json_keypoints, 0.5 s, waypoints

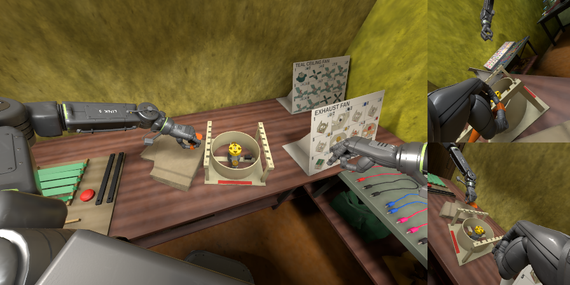R 416 -227 1082, 9 29 -95, 67 69 27, 0, tips 18 37 68, 14 40 105, 5 37 63, -9 34 55, -19 32 50. L 469 189 957, 7 -28 -96, -16 94 -29, 5, tips 15 -27 90, 15 -50 91, 6 -38 52, -8 -35 47, -18 -35 43. Base. Head 14 49. Camera 128 20 1413, 64 16 -75, 24 -97 0
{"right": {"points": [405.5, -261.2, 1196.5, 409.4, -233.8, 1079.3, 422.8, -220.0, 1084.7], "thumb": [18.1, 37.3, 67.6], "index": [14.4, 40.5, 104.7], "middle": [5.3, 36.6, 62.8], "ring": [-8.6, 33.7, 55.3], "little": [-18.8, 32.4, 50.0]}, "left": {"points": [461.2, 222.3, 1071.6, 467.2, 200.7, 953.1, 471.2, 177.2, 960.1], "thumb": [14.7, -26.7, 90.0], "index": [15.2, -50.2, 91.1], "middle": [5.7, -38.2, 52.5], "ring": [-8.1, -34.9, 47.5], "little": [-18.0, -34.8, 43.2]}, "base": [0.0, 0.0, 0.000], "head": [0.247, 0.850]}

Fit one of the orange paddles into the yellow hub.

{"right": {"points": [405.8, -261.9, 1196.2, 409.7, -234.3, 1079.1, 423.1, -220.5, 1084.5], "thumb": [18.2, 37.5, 68.5], "index": [14.3, 40.5, 105.0], "middle": [5.4, 36.7, 63.2], "ring": [-8.5, 33.6, 56.0], "little": [-19.1, 32.5, 50.6]}, "left": {"points": [543.1, 82.3, 1081.8, 562.1, 65.5, 964.1, 565.2, 46.4, 969.1], "thumb": [15.8, -33.7, 86.7], "index": [16.4, -43.4, 87.8], "middle": [5.7, -38.2, 52.4], "ring": [-8.2, -35.0, 47.2], "little": [-17.7, -34.8, 43.2]}, "base": [-0.2, 0.1, 0.000]}
